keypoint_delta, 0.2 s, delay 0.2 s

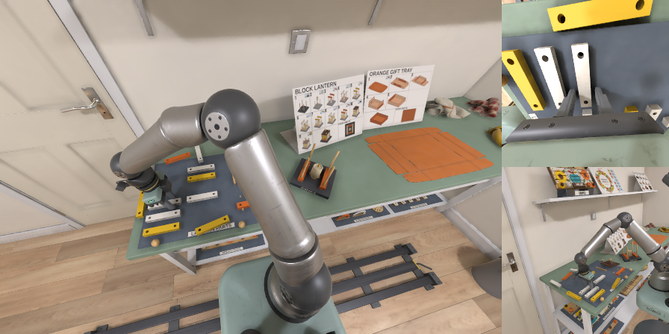R -301 565 319, 18 98 4, -22 0 97, 37. Base. Camera 588, 0 75 66, 100 0 0

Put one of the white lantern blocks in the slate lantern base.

R501499500491501536508501464
